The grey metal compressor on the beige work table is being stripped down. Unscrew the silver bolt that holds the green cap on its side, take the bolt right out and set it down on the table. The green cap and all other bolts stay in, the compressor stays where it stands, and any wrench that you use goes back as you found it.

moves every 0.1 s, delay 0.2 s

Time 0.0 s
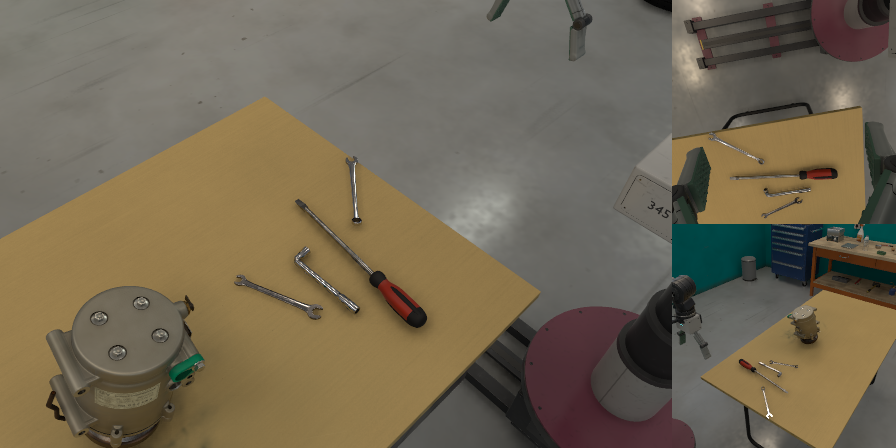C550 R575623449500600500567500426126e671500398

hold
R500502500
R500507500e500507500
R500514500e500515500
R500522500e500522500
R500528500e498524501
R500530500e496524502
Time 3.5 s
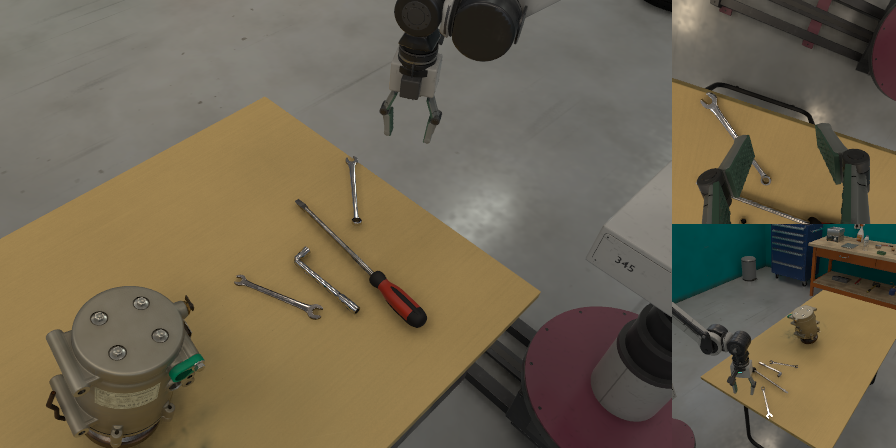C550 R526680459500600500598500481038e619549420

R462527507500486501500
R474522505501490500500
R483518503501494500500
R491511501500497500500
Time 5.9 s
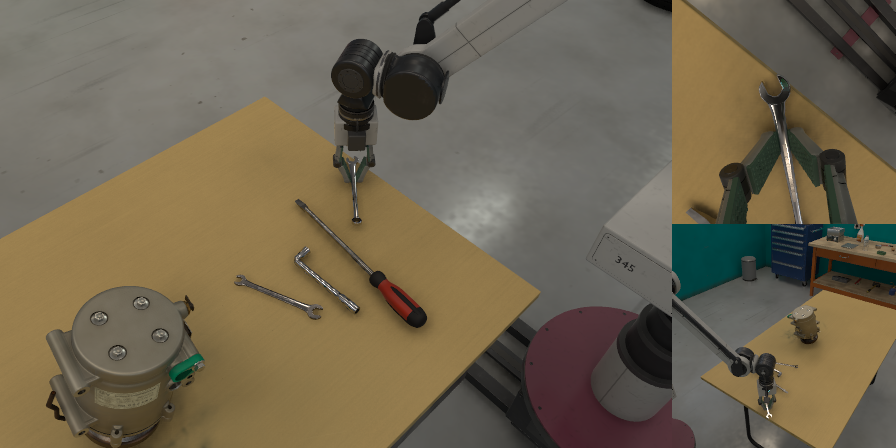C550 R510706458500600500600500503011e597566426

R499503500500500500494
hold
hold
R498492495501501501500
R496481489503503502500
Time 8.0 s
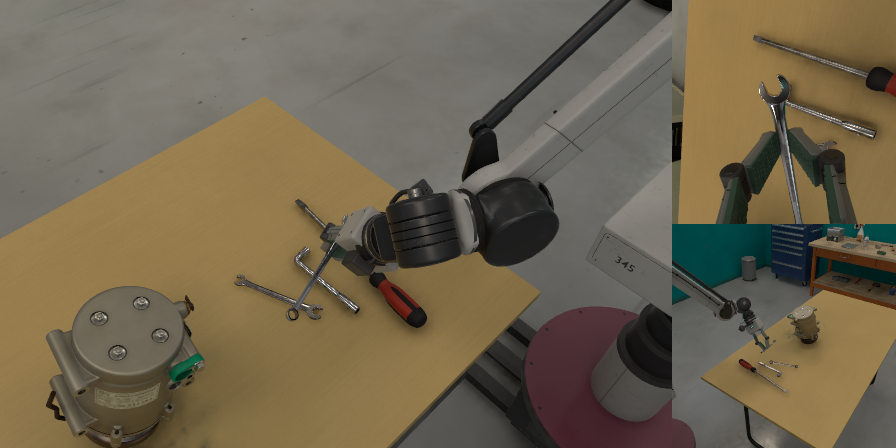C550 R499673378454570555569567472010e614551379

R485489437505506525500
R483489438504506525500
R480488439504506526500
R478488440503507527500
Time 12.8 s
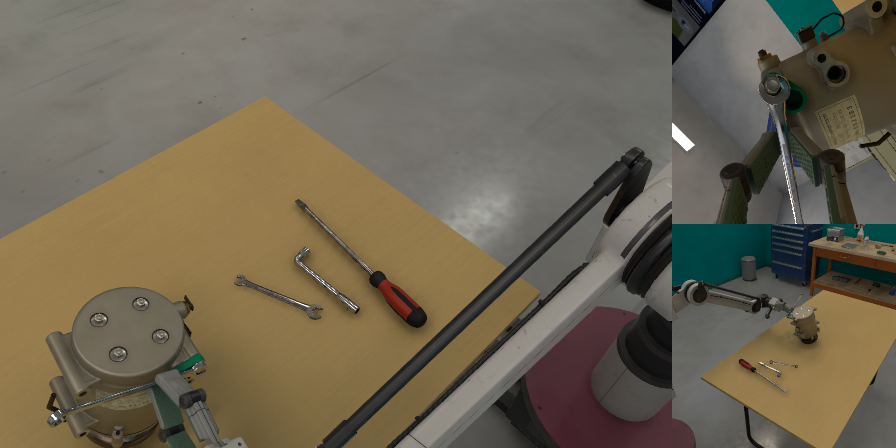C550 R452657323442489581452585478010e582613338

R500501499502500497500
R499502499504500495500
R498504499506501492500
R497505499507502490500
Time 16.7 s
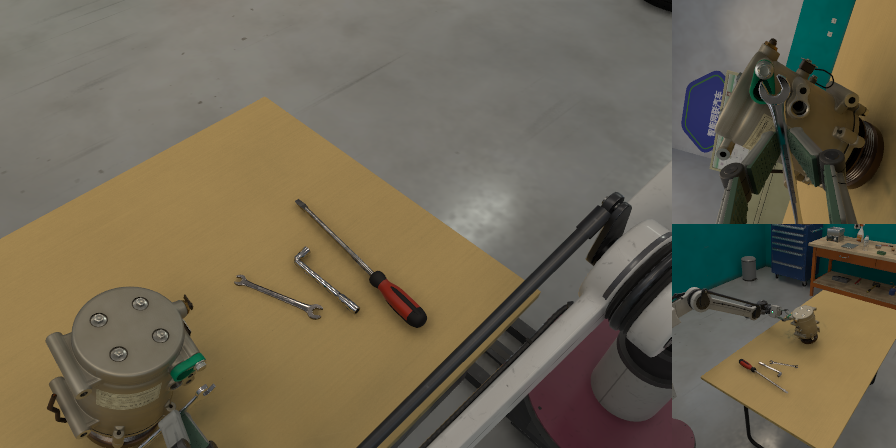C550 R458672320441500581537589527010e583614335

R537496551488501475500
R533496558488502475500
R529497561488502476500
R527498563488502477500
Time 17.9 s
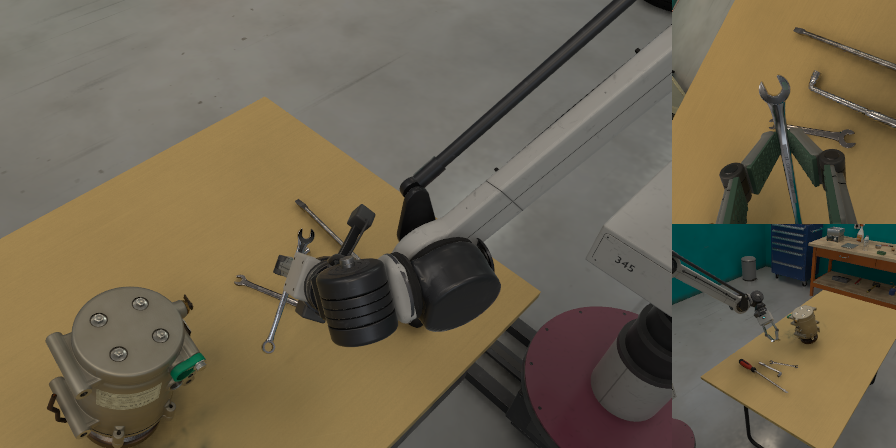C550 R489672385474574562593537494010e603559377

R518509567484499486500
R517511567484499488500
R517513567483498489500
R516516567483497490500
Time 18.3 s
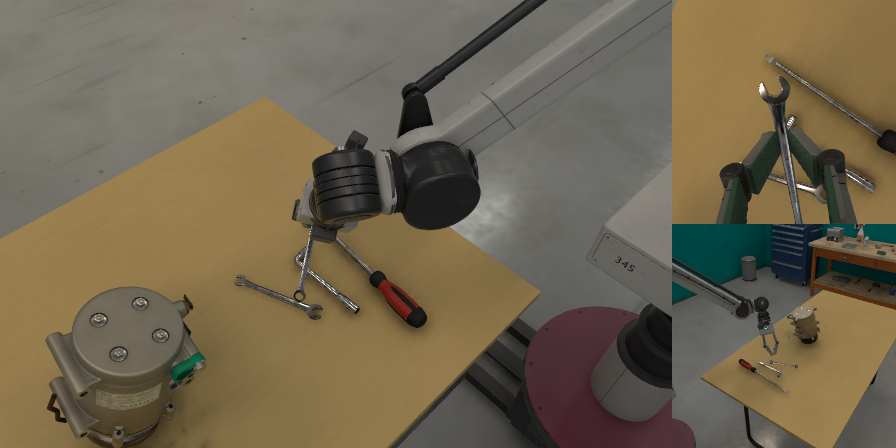C550 R494675406486587548597520491010e606555392

R516520566483496492500
R516523564483495493500
R517527561483494495500
R517530558484494496500
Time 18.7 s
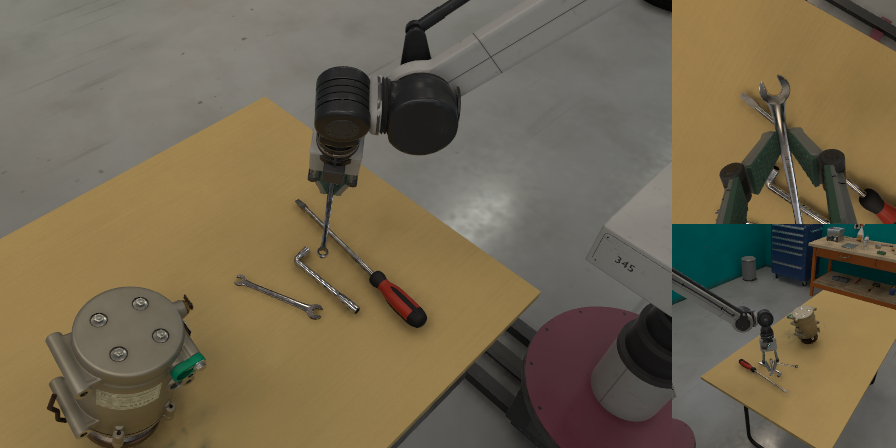C550 R501682433496597525600506493010e606555406

R516533550486494497500
R514534542489495498500
R511534530492496498500
R509532521494497499500
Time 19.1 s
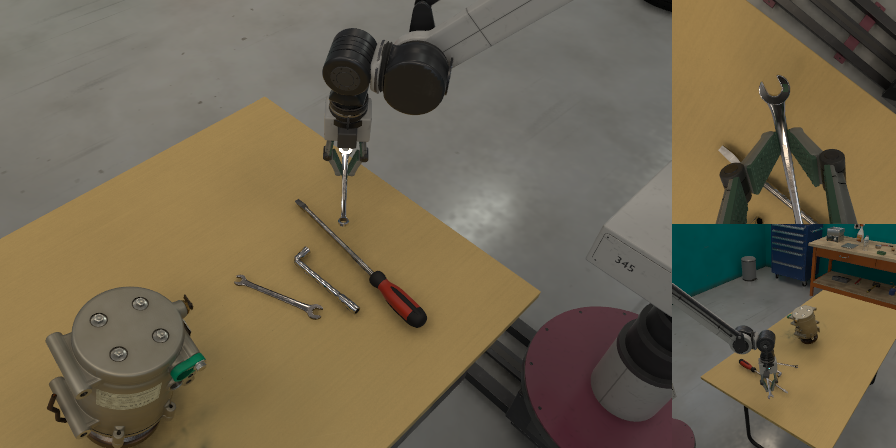C550 R506692450499600508600501499010e602560419

R506527512
R504520506498499500500
R502512503499499500500
R501505501499499500510
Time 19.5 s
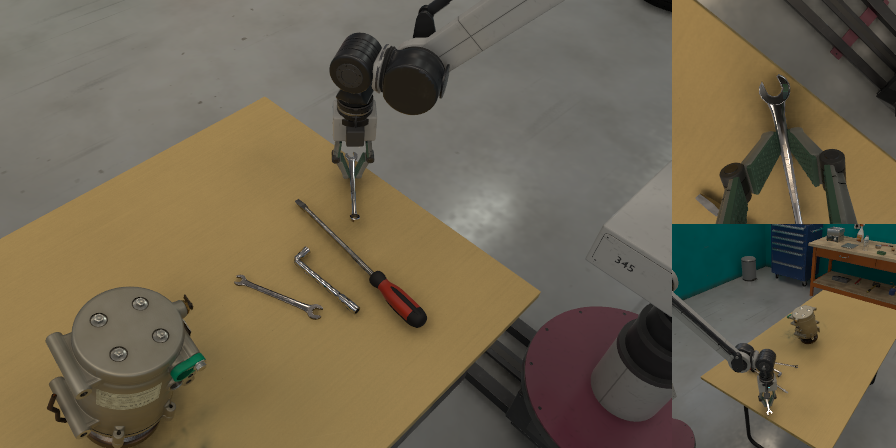C550 R510704458500600501600500502010e598565425

R500501500500500500506
hold
hold
hold
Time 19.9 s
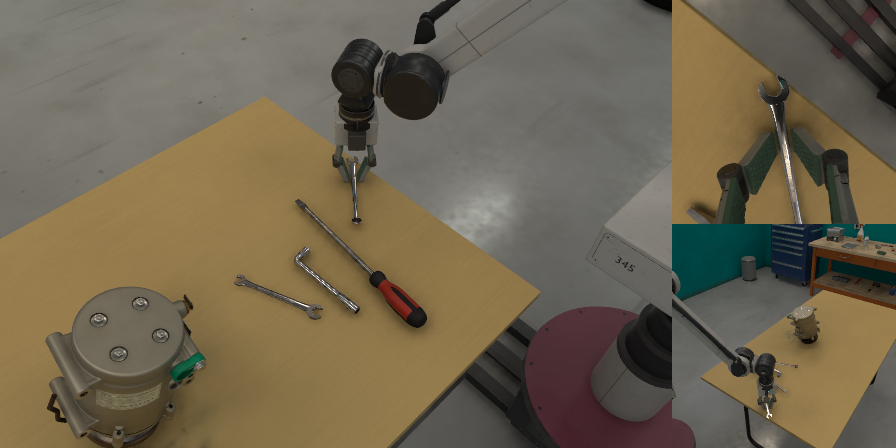C550 R510705458500600500600500503018e597566425

hold
R497492494502500500505
R494482487505501500500
R489472473511502501500
R485468461515502501500
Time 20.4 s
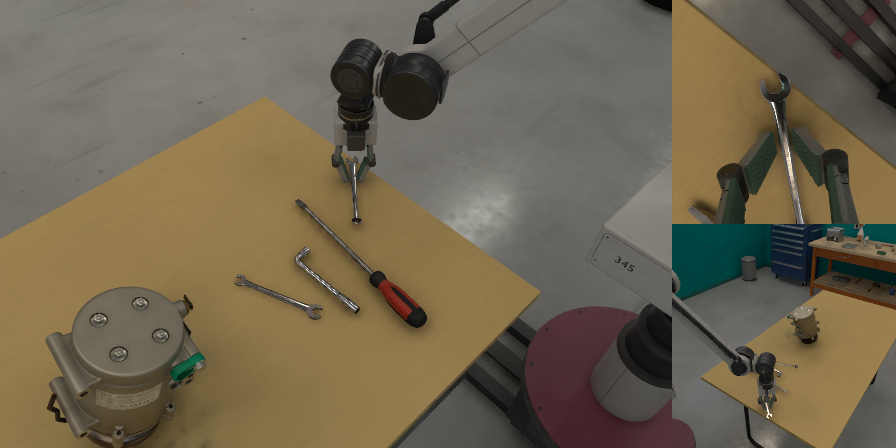C550 R509703456500600503600500503022e598564423

R481471450519502503500
R480474444521502505500
R480478441522502507500
R481480439522501508500
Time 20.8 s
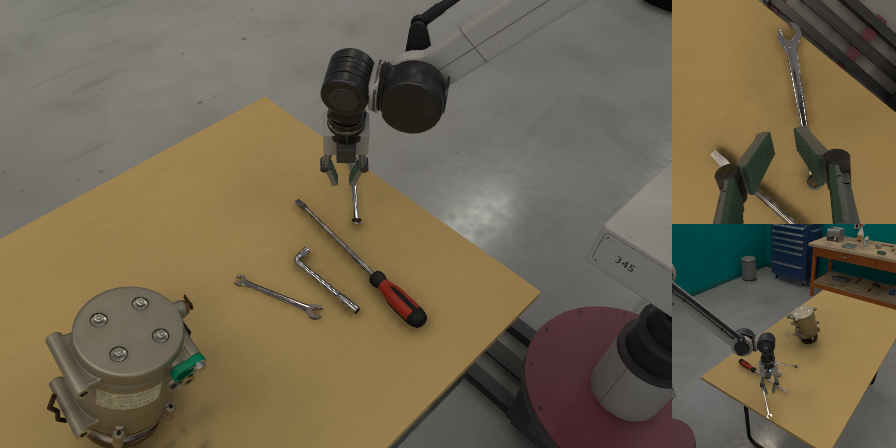C550 R502691437496596527600504500022e601559409

R481483438521501510500
R481485438521500511500
R481487437520500513500
R482488437519500514500
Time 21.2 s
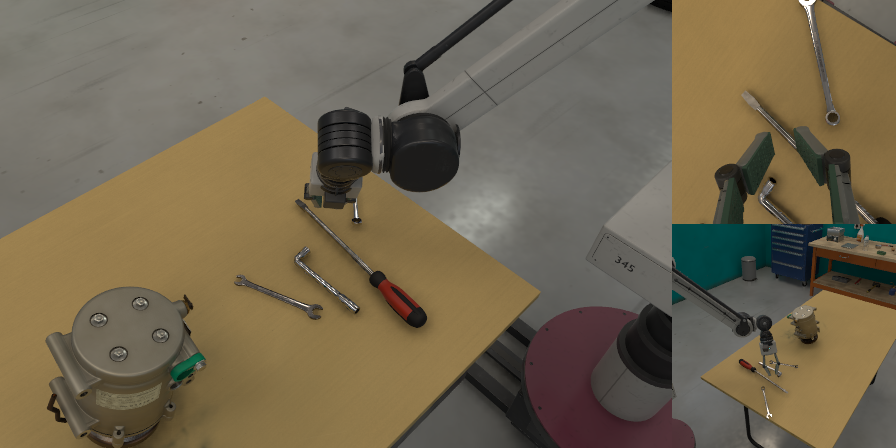C550 R495685415486584552599516501022e601559394

R482488436518499516500
R482489437518499517500
R482489436517498518500
R482490436516498519500
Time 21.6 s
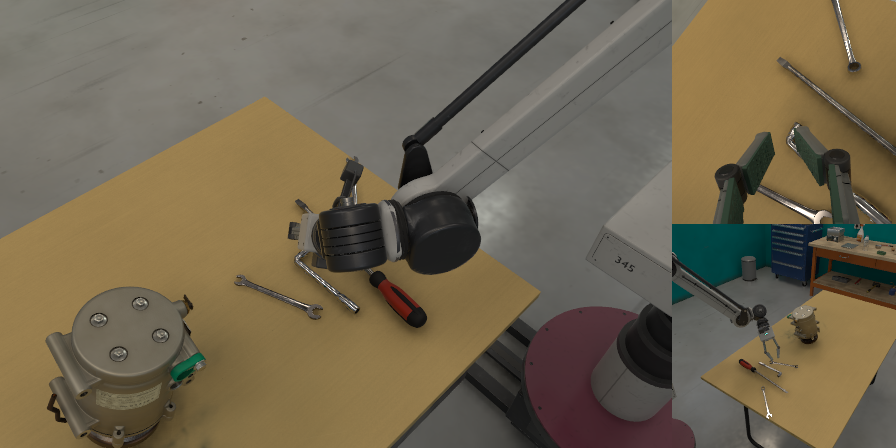C550 R489681395472568568595532507022e598563378

R483489436515498519500
R482490436514498520500
R482489436513498521500
R482489436512497522500
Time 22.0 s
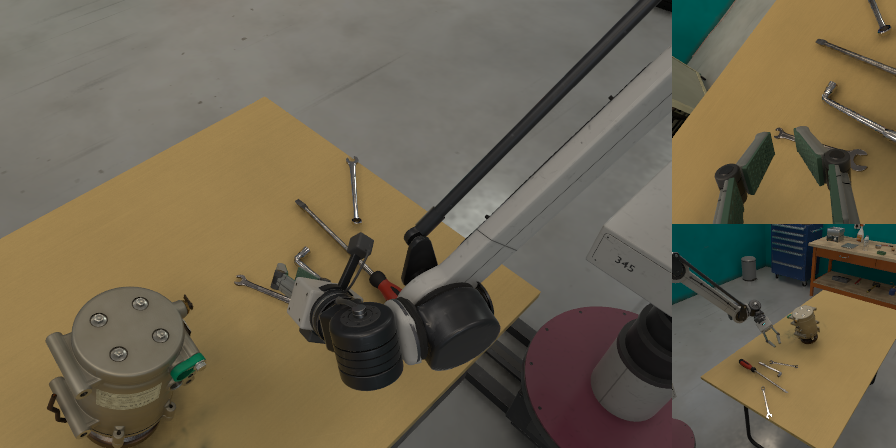C550 R482677371457546578584551517022e594572363

R481488436512497522500
R481487437512496523500
R480486440512496523500
R479485444511496522500
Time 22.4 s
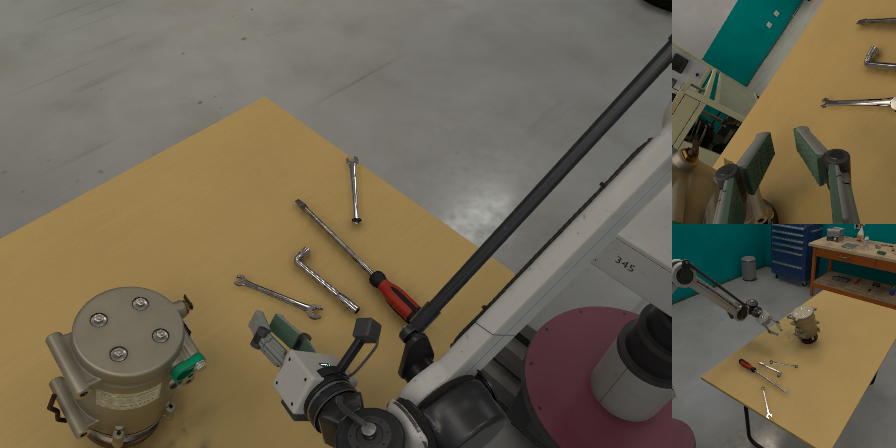C550 R475673348445520581567569528022e591585349

R477484453510497520500
R477485465508497517500
R479487480506497512500
R482491492505498508500
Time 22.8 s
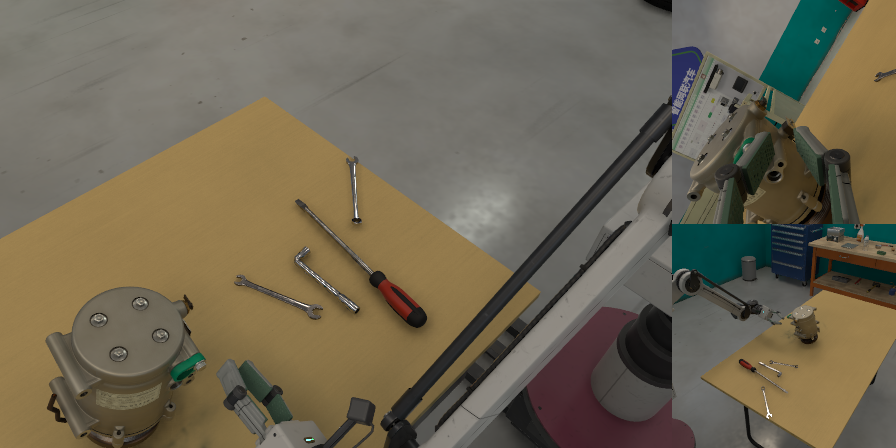C550 R468667330440495580547579540022e587600339

R489494499503499505500
R494498500
hold
hold
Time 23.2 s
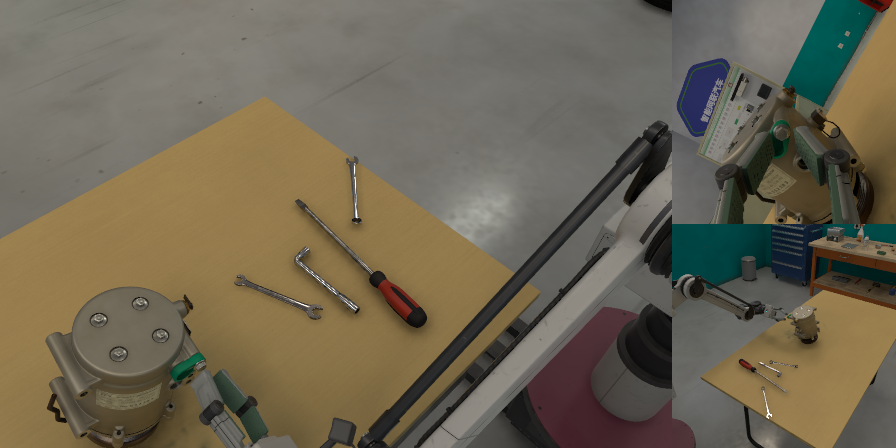C550 R463664328440487579540581544022e585606338

hold
R498499504496499505500
R496498508492498510500
R495497509492498509500
R496498506
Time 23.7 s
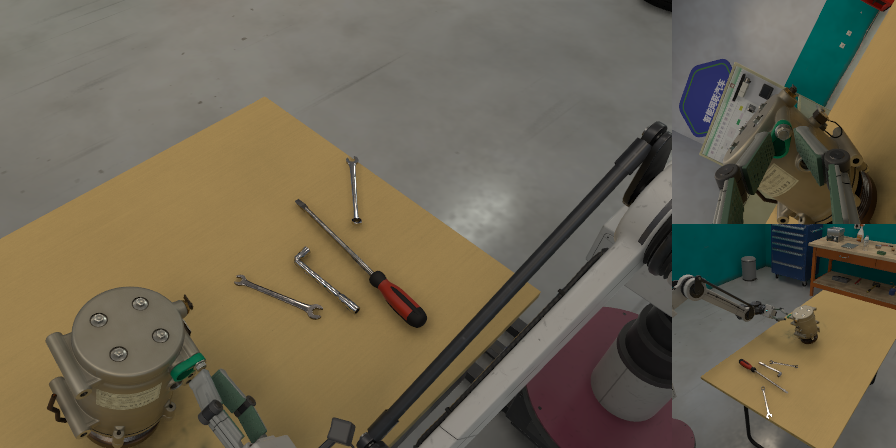C550 R462664329440487579535585541022e584605339

R497499503
R498500502
hold
R500500501500500500486
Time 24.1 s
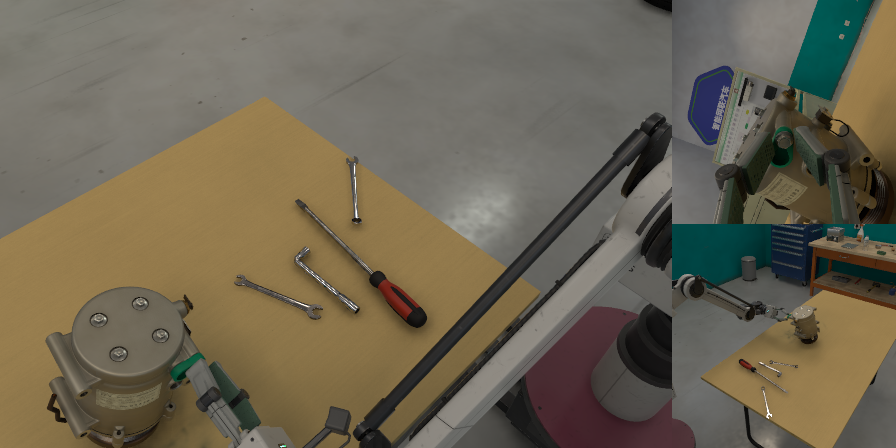C550 R461664331439488578531587538022e584604340

hold
R500500500
hold
hold
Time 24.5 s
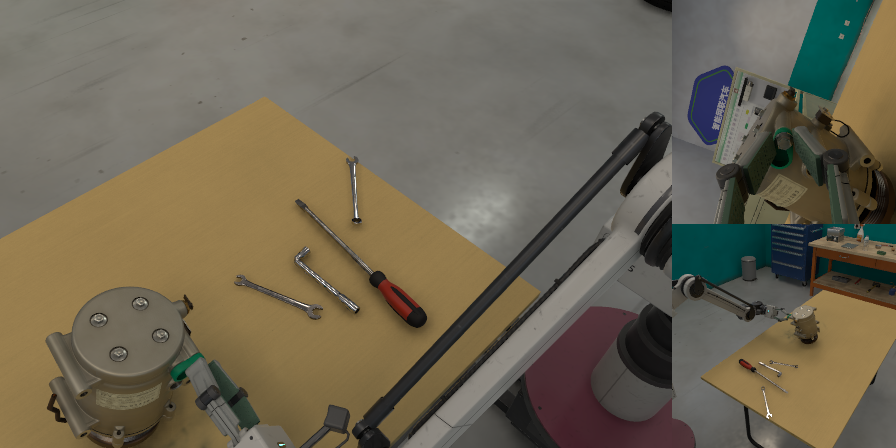C550 R461664331439488578531587538012e584604340

hold
R500500500502501498495
R500500500512503485500
R500500500524505470500
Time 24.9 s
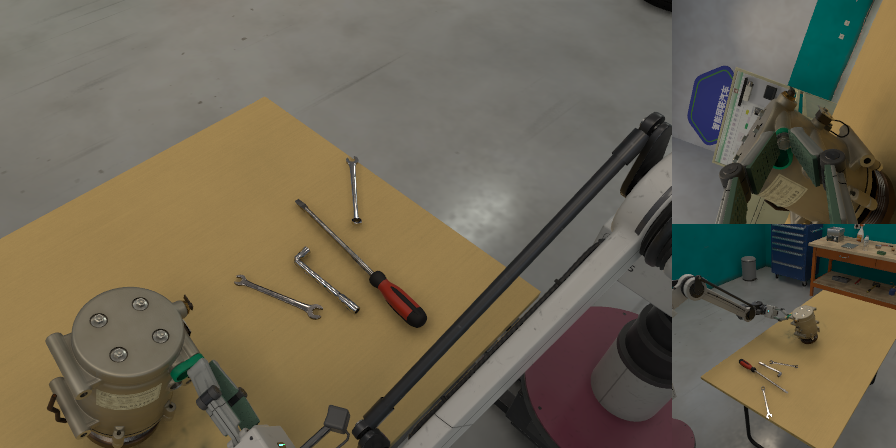C550 R461664331439488579532587538012e584605340

R500500500531506459500
R500500500534507456500
R500500500535507455500
R500500500535507455500
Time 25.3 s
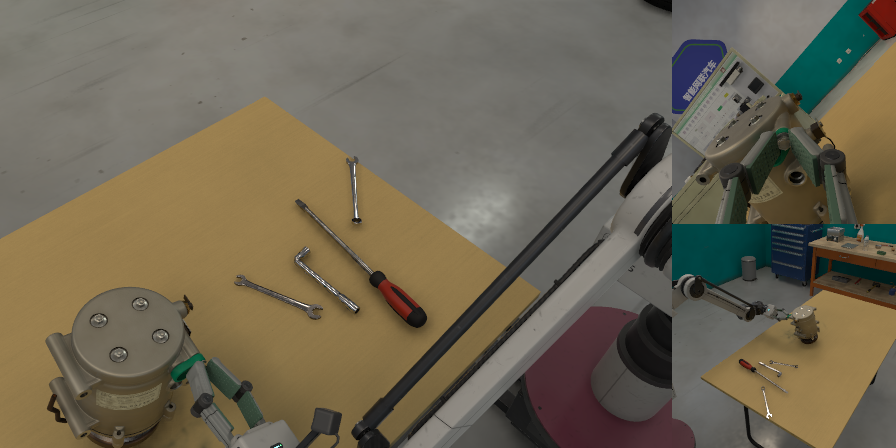C550 R461664331439488579565549558012e584604340

R500501500535507455500
R500501501535507455500
R500501501535507455500
R500500500532507458500
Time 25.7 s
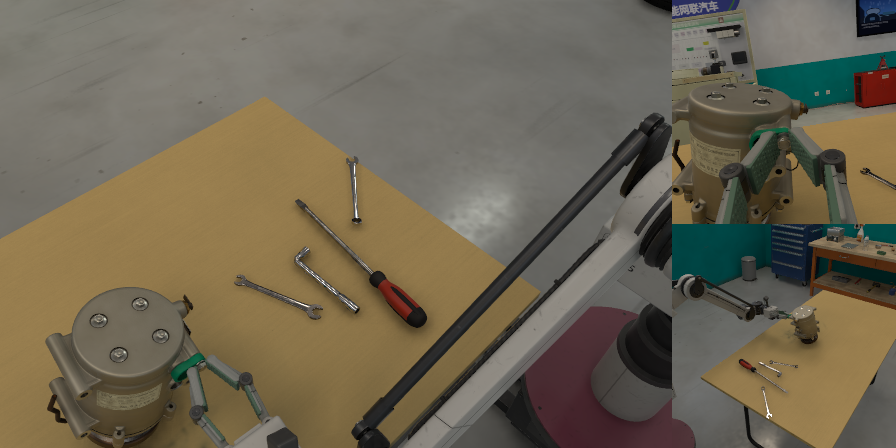C550 R461664331439487578579479558012e584605340

R500500500522505471500
R500500500511503485510
hold
hold
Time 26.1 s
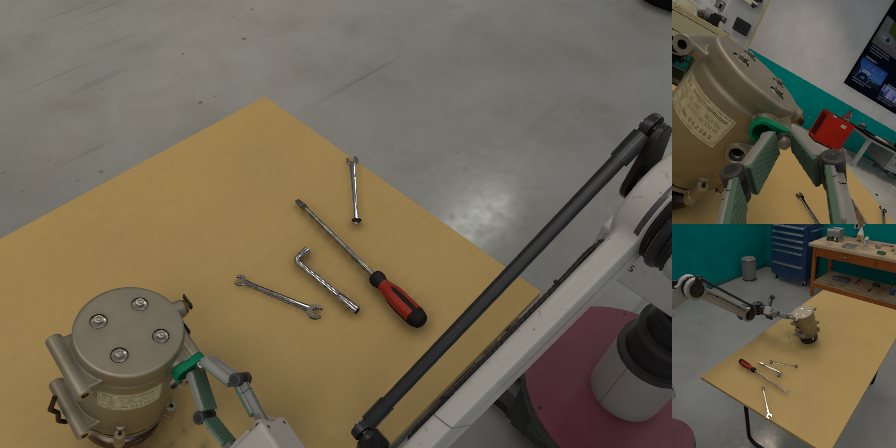C550 R461664331440487579565435539015e584605340

hold
R500500500497499504500
R500500500485497519500
R500500500471494537500
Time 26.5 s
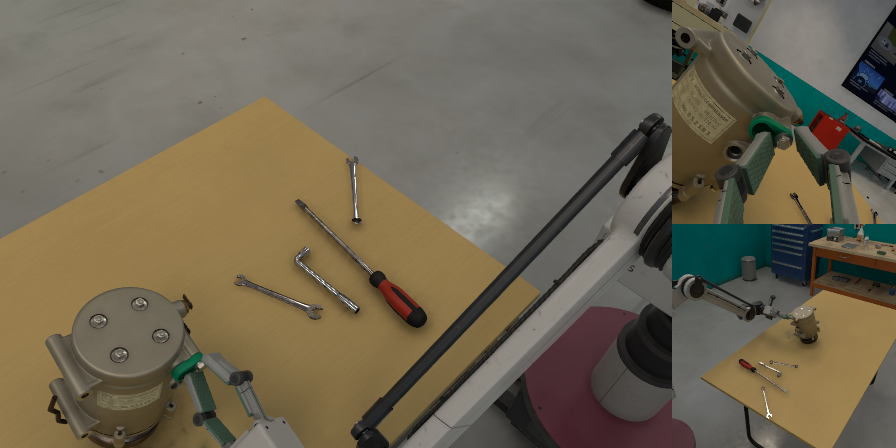C550 R461664331440488579565435540022e584605340

R500500500462492549500
R500500500459491554500
R500500500458491555500
R500500500458492555500
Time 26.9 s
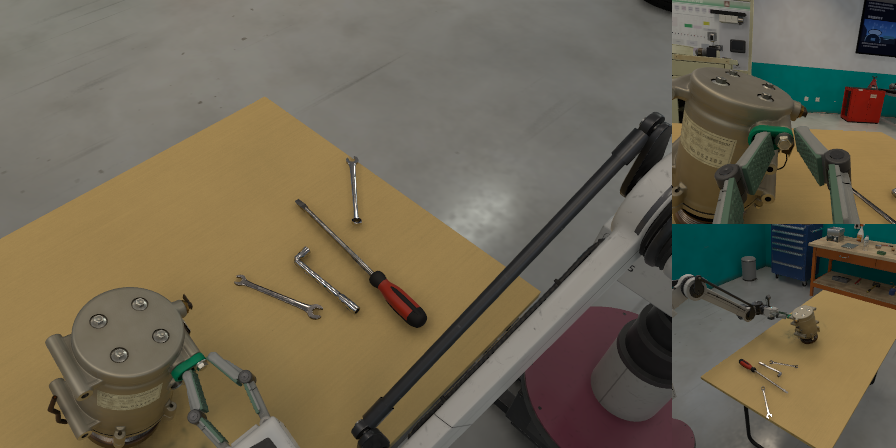C550 R461664331439488579579497561022e584604340

R500500500458492554500
R500500500458491554500
R500500500458491554500
R500500500458491554500
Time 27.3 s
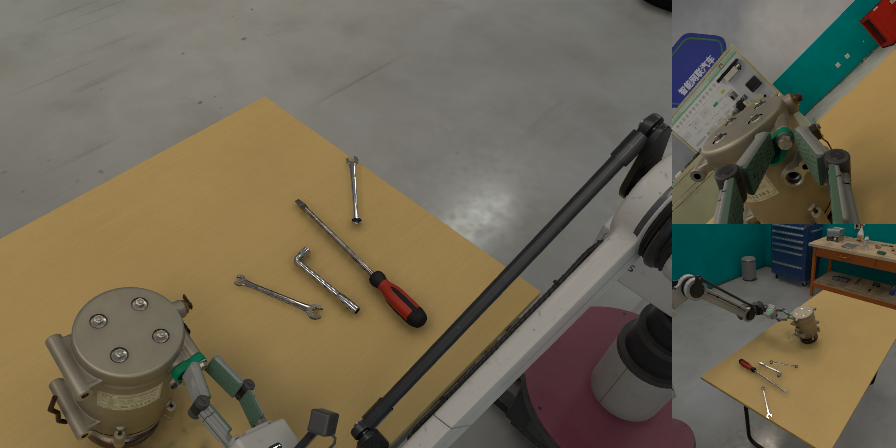C550 R461664331439487578540580544022e584605340

R500500500457491554500
R500500500457491555500
R500500500457492555500
R500500500458492554500
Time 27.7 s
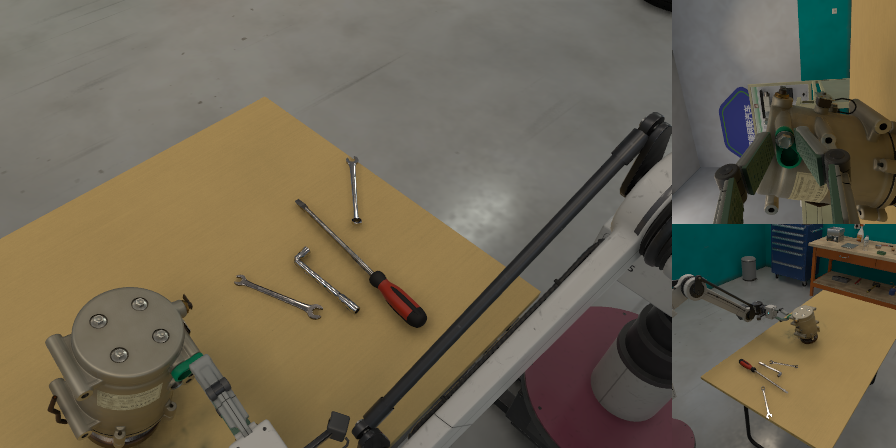C550 R461664331439488578481598501022e584604340

R500500500458492554500
R500500500458491554500
R500500500458491555500
R500500500458491555500
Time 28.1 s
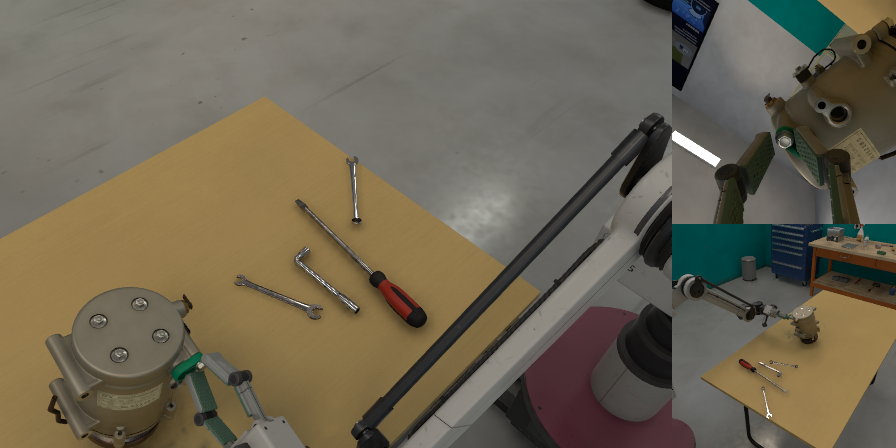C550 R461664331440488579429553454022e584605340

R500500500458491554500
R500500500458491554500
R500500500458491554500
R500500500458491555500
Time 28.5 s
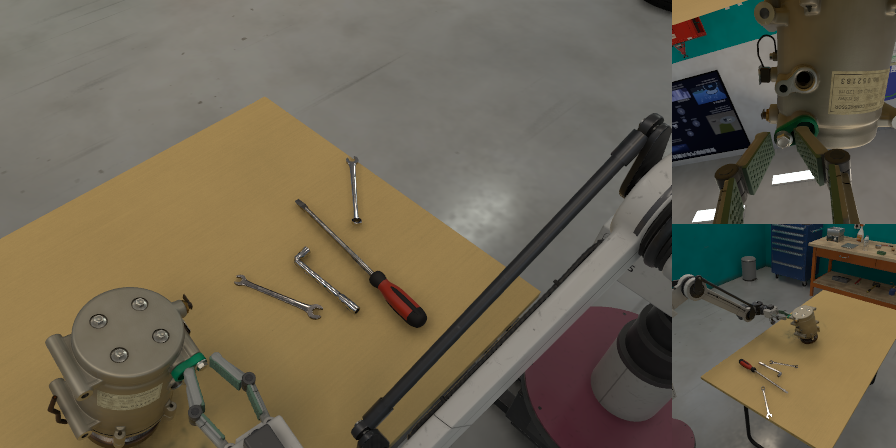C550 R461664331439487579427470439022e584605340

R500500500458491555500
R500500500460492551500
R500500500472494535500
R500500500486497517500
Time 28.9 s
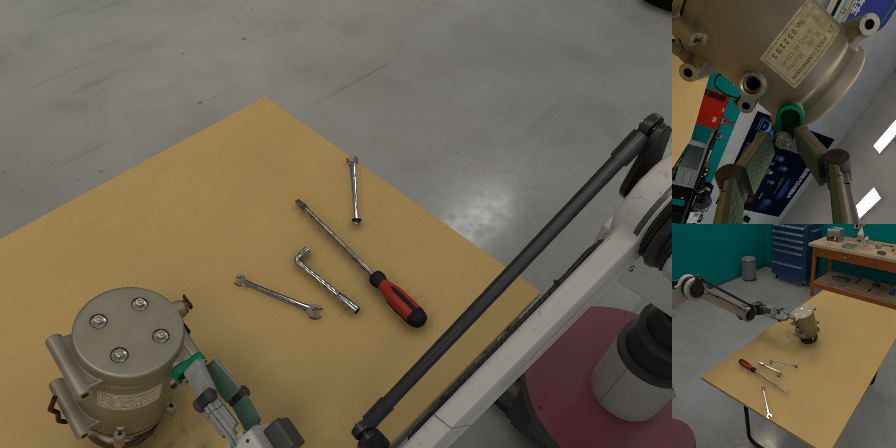C550 R461664331439487579477409467022e584605340

hold
hold
hold
R500500500501499501500
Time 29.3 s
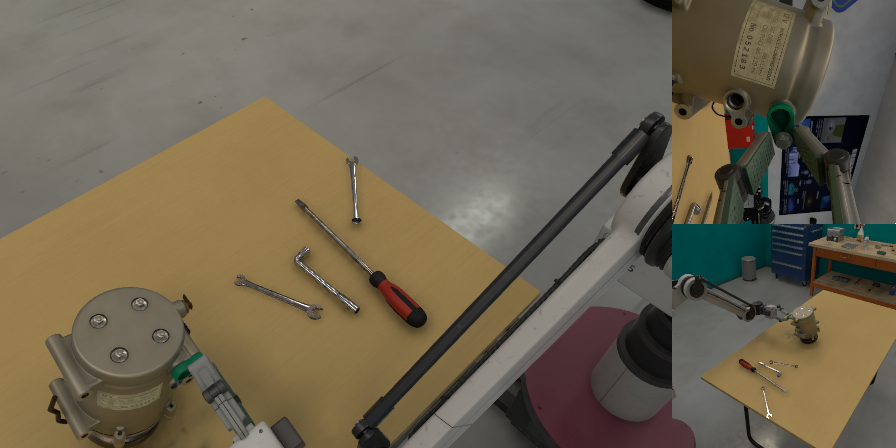C550 R461664331439488578492403478022e584604340

R500501500501499501486
hold
R500500500501500500500
hold
hold
